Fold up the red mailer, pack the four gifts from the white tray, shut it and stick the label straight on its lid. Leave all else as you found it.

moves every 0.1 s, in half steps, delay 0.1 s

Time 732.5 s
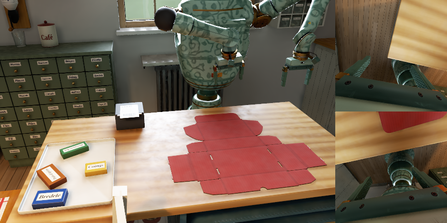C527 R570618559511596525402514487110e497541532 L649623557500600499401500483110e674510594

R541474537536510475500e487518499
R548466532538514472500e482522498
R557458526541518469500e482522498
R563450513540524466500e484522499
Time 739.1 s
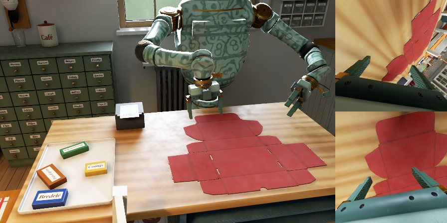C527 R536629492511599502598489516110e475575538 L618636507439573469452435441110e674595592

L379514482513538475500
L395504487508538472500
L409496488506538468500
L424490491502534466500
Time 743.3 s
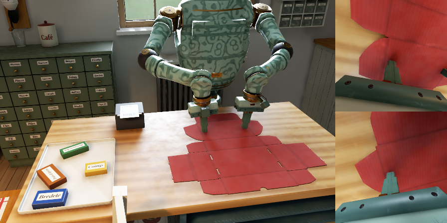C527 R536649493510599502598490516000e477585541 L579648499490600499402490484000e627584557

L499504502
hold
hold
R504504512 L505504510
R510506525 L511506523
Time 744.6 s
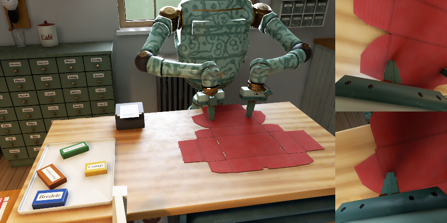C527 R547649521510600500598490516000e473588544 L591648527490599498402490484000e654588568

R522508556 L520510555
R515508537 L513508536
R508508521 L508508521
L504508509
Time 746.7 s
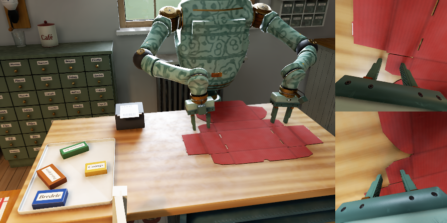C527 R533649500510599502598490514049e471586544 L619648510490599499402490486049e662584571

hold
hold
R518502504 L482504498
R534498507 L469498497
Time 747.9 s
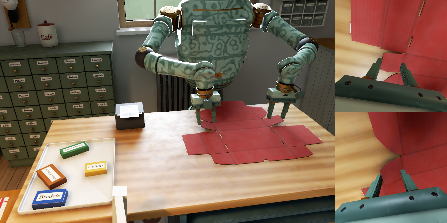C527 R538642500509600501599491513051e474582541 L614641509491600499401491485051e660581569

R501486503502498485500 L500486504499502513500
R472502497503500476500 L529502506497500524500
R464520497504500470500 L534520507497500531500
R473530498504500470500 L525532506497500531500
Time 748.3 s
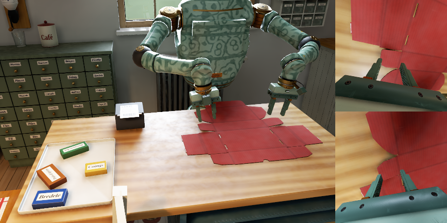C527 R537639500521598503597478513050e467584545 L616639510478598497403478486050e666583574

R485528498503500472500 L513528501496500530500
R497520501502500473500 L503520499496500526500
R516508505501500484500 L484508499498500515500
R527498505 L471498498
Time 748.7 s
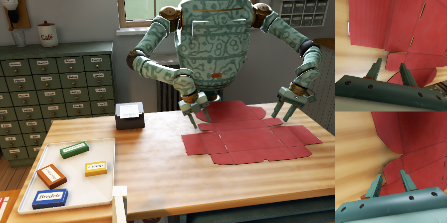C527 R535645500541591506590459513050e463589550 L618644510459591495410459487050e668588579

R528482503 L469480497
R530466504 L471466498
R541460509 L462462497
R551462508 L449462495
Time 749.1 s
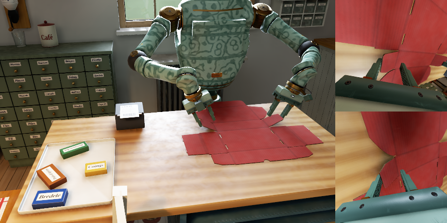C527 R540641501541591505590458513050e465588548 L612640509459591495410458487050e667587577

R560474509 L440474494
R565490509 L436488493
R562508510 L437508492
R559522508501500498500 L441522492
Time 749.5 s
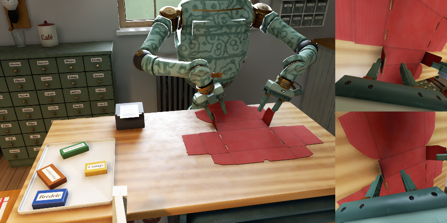C527 R553636503541591506590459513050e472587544 L600635508459591495410458487050e661585571

R545536507 L454534495
R530540504 L469538497
R516528505 L484528499
R505508503 L494508501
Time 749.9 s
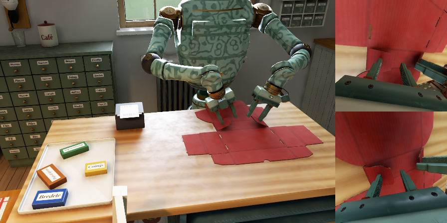C527 R563643504541591506590458513049e481591543 L589642506459591495410458487050e653589568

R497480501499500506500 L503482502499500494500
R488460500497500512500 L512462503500500488500
R469460497497500520500 L533460504503500480500
R449476492497500528495 L548470506504500474500
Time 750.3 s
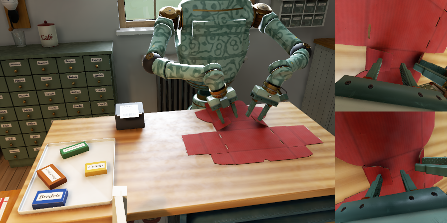C527 R563640504537593505592462513050e481588541 L590639506463593495408462487050e653586567

R431504483497500531500 L545472507502500482500
R422526478496500533471 L539468505501500491500
R453522488496500533500 L539464505502500492500
R490506496496500533500 L539462505502500489500
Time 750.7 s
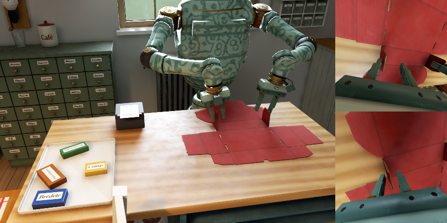C527 R548640501515599503598484514016e479583539 L599632508475597496404475487050e658579566

R504498500496500521500 L526476504
R503498502 L510492504
hold
hold
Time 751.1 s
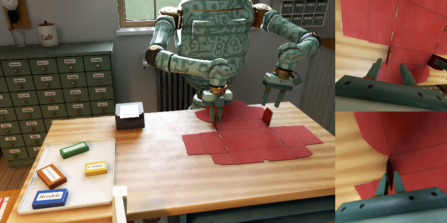C527 R547641500500600500599500514016e485580537 L605627508479598497403479487050e661575566

hold
hold
R502498501500500500494 L514482504500500504500
R503500499 L526470507498500511500
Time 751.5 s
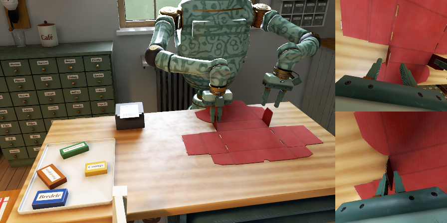C527 R547641500500600500599500514016e485580537 L605627508479598497403479487050e661575566

R503498499500500500497 L522478506
R502498501500502500500 L508494502501500503500
R501500503500514500497 L503500502
R504500505500528500500 L507502507
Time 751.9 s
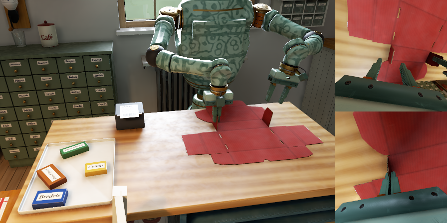C527 R548641500500600500599500513003e485580537 L609623509474597497404474487050e665574569

R511500509500546500500 L515502514499500497500
R519500512500558500504 L518504516500500496500
R522500514500562500500 L518504516
R524500515500562500500 L520504517501500498500
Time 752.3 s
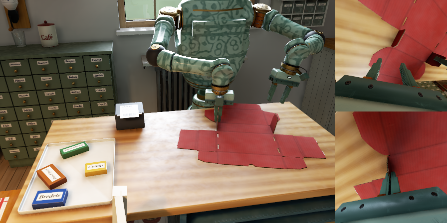C527 R551641502499600500597501475002e488579536 L612624512476597497404476487050e668574572

R526500516501562498500 L520504517500500496500
R528500515501562498500 L520506517
R532500517501562498500 L520504517502500497500
R533500518501564498500 L520504517
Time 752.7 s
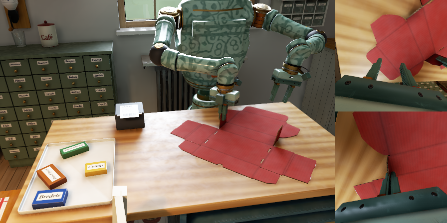C527 R557641505500600500573500432002e492577535 L617625516479598497403478486050e672574575

R534500517501562498500 L518504516499500497500
R535500515501562498500 L518504516500500496500
R538500514501564498500 L520504517
R539500510501564498500 L521504515499500497500
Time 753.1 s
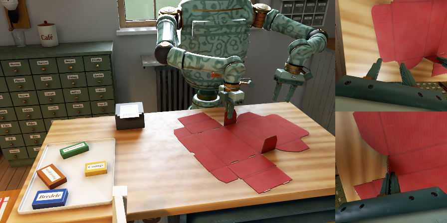C527 R564641508500600500533500406002e498576534 L621626519481598498403481486050e675574578

R541500509501562498500 L521504515499500497500
R542500507503562499500 L518504516502500497500
R543502503507562497500 L518504516502500497500
R542502497510560495500 L518504516
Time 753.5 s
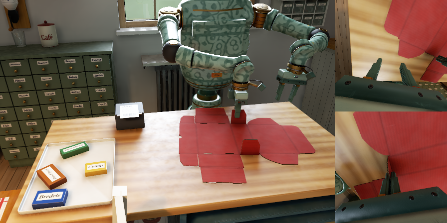C527 R573641510500600501490501401002e505575534 L625627522483599498402483486050e677574581

R544502497515560491500 L518504516499500497500
R544502494516558489500 L519504514500500496500
R543502491515560488500 L519504514
R545502488513560487500 L518504516502500497500
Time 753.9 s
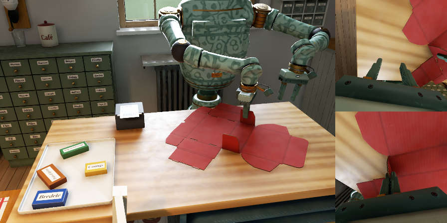C527 R582641509507599510446512417002e514574535 L629628526485599498402485486050e680573584

R545502488512560484500 L518504516500502496500
R546502486510560483500 L518504516
R547502484509562482500e505504503 L518504516501500498500
R544502485506558483500e502502501 L518504516
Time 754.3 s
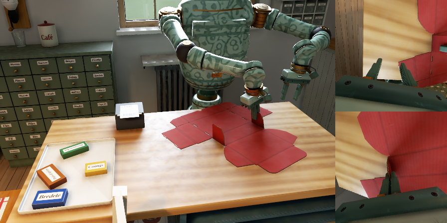C527 R592641506523596513417526452002e519576537 L633629529488599498402488487050e683573588

R536502487504546486500 L516504512499500497500
R528500493502532492519 L511502509499500497500
R515500498499518506500
R507494500497506517505
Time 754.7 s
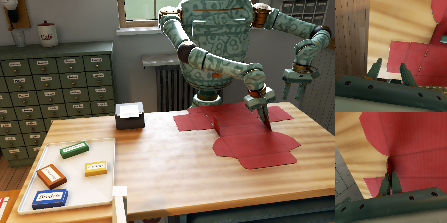C527 R601641504536593506408536485021e520577537 L637630532489599498401489487050e684572591

R500470500497500517500
R487448502498498515507
R460442508499498513500
R432450515498500511505
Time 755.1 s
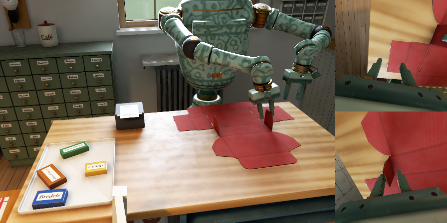C527 R601635504524597503404525487033e524571537 L637630532489599499401489487050e684572591

R405470524499500509500
R388490530499500509505
R380500531500500507500
R380502531500500507504e386484502
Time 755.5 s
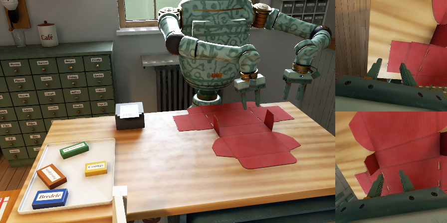C527 R581628508517598501402517487043e504565532 L637630532489599499401489487050e684572591

R381504530500498507500 L500502500
R383508526503498507500 L500508500
R382516519501500506500 L499512502
R383522515501500506503 L499516502
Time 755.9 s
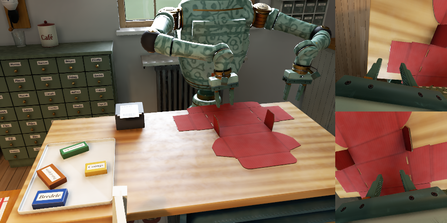C527 R555629514513599501402513487047e479563534 L637631532489599499401489487050e684573591

R382530512 L499522502
R384534506 L500526500
R384536501 L500528500
R392538499 L499530502
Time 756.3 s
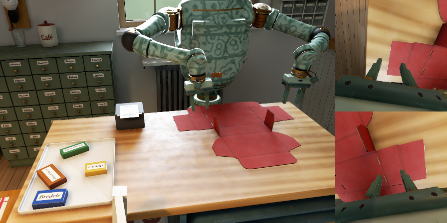C527 R530635516511599501402511487050e458565544 L637636532489599499401489487050e684575591

R412548498499498502500 L496540510500498500500
R438552494499494502500 L495546516500494500500
R468542494 L497540512
R492528498 L500528504
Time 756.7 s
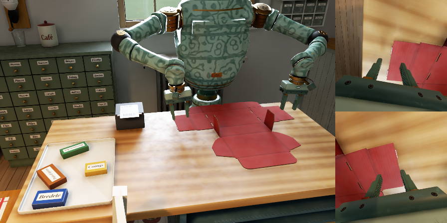C527 R510646515511599501402511484050e447568553 L636645534490599499402490485050e683579592

R500512500 L499512502
L499506502
hold
hold
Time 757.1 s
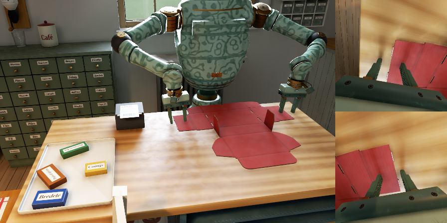C527 R509649515510599501402510484050e447570553 L636648534490600498402490484050e682581593

R508500495501498498500 L483502501499496502500
R515496488501494498500 L465498500499494502500
R521496489 L461498499
R520498498 L473498498
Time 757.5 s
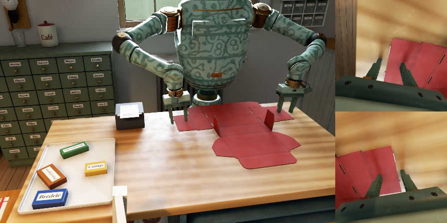C527 R511649513511599502402511482050e449570552 L633648534491600498402490482050e681581591

R514496504 L487496499
R510494504 L493494500
R508484502 L491484499501500503500
R510472504 L488472500
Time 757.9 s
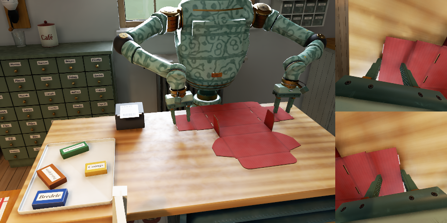C527 R513648513510600502402510481052e450569551 L630647534491600498402491481052e680581589

R514466504 L487466499
R510466504 L491466499
R512470503 L489470498
R514474504 L485474498
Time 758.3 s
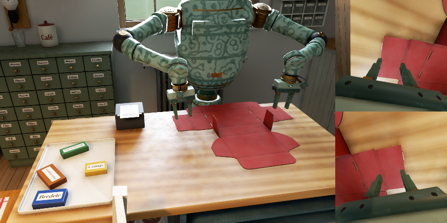C527 R515641513511599502402511481050e450567550 L627640533490599498402490481050e680578587

R525476506 L476476497
R534478507 L468478494
R535484508 L464482494
R531488507 L470488496
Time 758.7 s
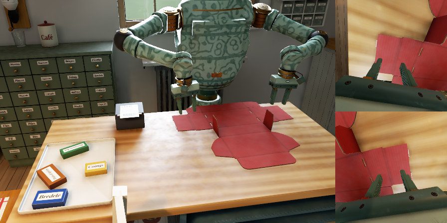C527 R520636514511599502402511481050e452565548 L622636532490599498402490481050e678577584

R499486502 L502486501
R467482501 L532482513
R454488528 L532490543
R459500559 L517500572
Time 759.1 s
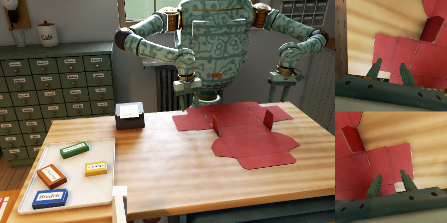C527 R520633515511599502402511481050e451564548 L622633533490599499402489481050e679575584

R481512580 L489512583e523508540
R504522589 L464520581e507520523
R525536586 L444534571
R539544574 L438542556
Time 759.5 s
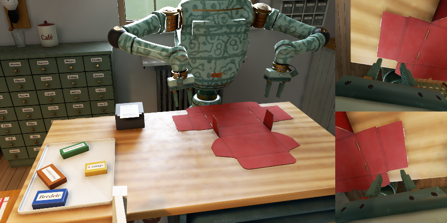C527 R516636533511599501402511481050e444566555 L619636551490599498402490481050e683578592

R539548547 L448546531
R531544519e529524480 L464546508
R517536503 L482538498
R504526500 L495524497499500502500
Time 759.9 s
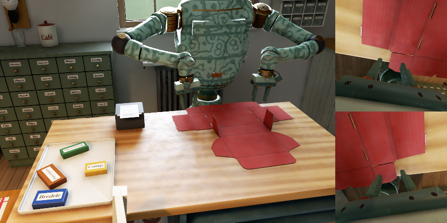C527 R523646542511599502402511481050e449571552 L609645557490600499402490481050e679585589

R501514503 L497512501
hold
hold
R503500499 L488500500
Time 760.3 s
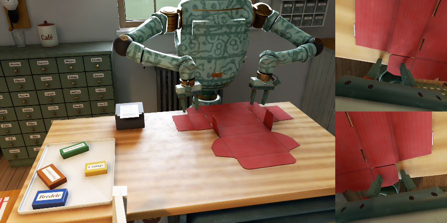C527 R524649542510599501402510481050e450572552 L608648556490599498402490481050e678586590

R507496500501498498500 L475498499
R513496501 L472498497
R518498502 L476498497
R514498504 L487496499500498500500
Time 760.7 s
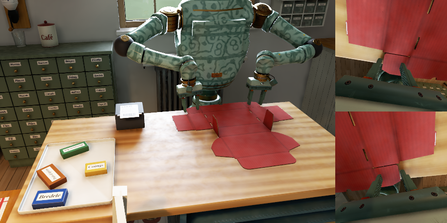C527 R526648542511599502403511480050e451572551 L604648556490599498402490481050e675588587

R510492504 L491494499
R510482504 L490484501
R512474503 L488474500
R516470505 L485468498
